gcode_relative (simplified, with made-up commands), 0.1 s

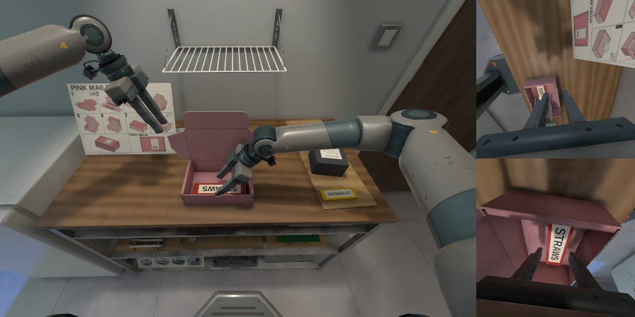R 525 69 44, 0 56 -83, -100 0 0, 68. L 616 251 246, 0 -31 -95, 100 0 0, 36. Base. Head 0 47. Camera 136 1 606, 68 0 -73, 0 -100 0

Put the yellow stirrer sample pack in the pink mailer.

T1 G91 G1 X-1.7 Y-17.3 Z17.6 A-1.9 B-0.1 C0.4 S71.1
